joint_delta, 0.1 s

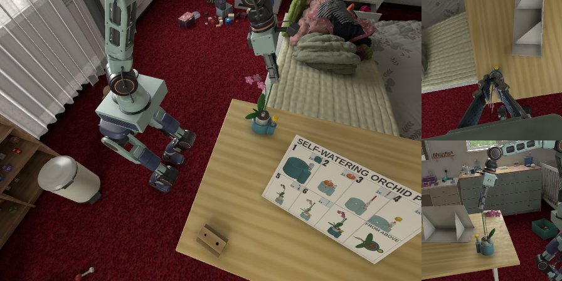R joints -44 19 -40 83 12 61 -1, 595 123 320, 36 3 -93, 9 -100 0, 11. Torso joints 286. Base. Camera 606 -459 852, -21 45 -87, 94 35 -5

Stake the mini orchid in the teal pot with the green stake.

R498498500505498498502489 B500500500
